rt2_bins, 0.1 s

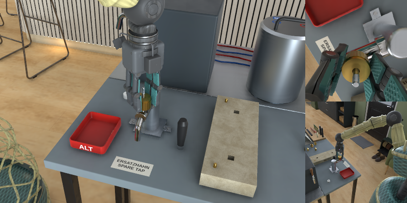R 722 -60 151, 1 -1 -100, 71 71 0, 37. Camera 858 -672 595, -15 80 -59, 98 20 3

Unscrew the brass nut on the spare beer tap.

0 129 128 128 128 128 170 193
